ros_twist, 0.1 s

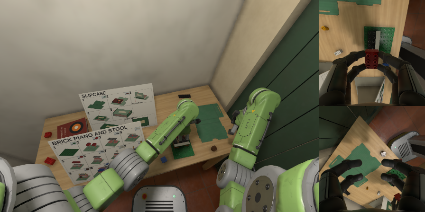R 420 -393 200, 1 0 -100, -87 49 0, 40, tips 18 -28 131, 18 28 130, -18 28 130, -18 -28 131. L 413 -115 138, -1 0 -100, -98 -21 1, 25, tips 18 20 146, 18 -21 146, -18 -21 146, -18 20 146. Base. Head 0 55. Camera 104 -1 863, 57 0 -82, 0 -100 0

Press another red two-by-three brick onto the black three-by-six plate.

right_twist: {linear: {x: 0.000, y: 0.000, z: 0.000}, angular: {x: 0.00, y: 0.00, z: 0.00}}
right_gripper: {position: 0.040}
right_thumb: {thumb_x: 0.000, thumb_y: 0.000, thumb_z: 0.000}
right_index: {index_x: 0.000, index_y: 0.000, index_z: 0.000}
right_middle: {middle_x: 0.000, middle_y: 0.000, middle_z: 0.000}
right_ring: {ring_x: 0.000, ring_y: 0.000, ring_z: 0.000}
left_twist: {linear: {x: 0.000, y: 0.000, z: -0.144}, angular: {x: 0.00, y: 0.00, z: -0.09}}
left_gripper: {position: 0.010}
left_thumb: {thumb_x: 0.000, thumb_y: 0.000, thumb_z: 0.000}
left_index: {index_x: 0.000, index_y: 0.000, index_z: 0.000}
left_middle: {middle_x: 0.000, middle_y: 0.000, middle_z: 0.000}
left_ring: {ring_x: 0.000, ring_y: 0.000, ring_z: 0.000}
cmd_vel: {linear: {x: 0.000, y: 0.000}, angular: {z: 0.00}}
head: {pan: 0.00, tilt: 0.00}
